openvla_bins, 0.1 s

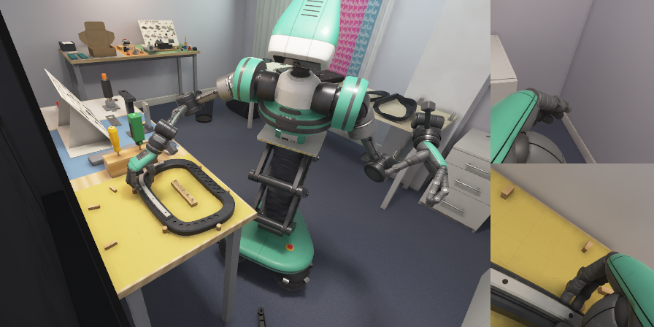R -370 80 920, -10 85 52, -81 24 -54, 21, tips 15 26 124, 23 62 126, 5 61 124, -10 42 56, -22 41 51. L 423 54 658, -76 65 0, -46 -54 71, 96, tips 15 12 123, 21 -106 124, 4 -106 125, -13 -107 122, -28 -104 102. Base. Camera 656, 8 -82 -56

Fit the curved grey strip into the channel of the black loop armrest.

128 128 128 128 128 128 87 128 128 128 128 127 128 128 128 128 128 128 129 128 128 128 128 128 128 128 128 128 255 128 128 128 128 128 128 128 128 128 128 128 128 128 128 128 128 128 128
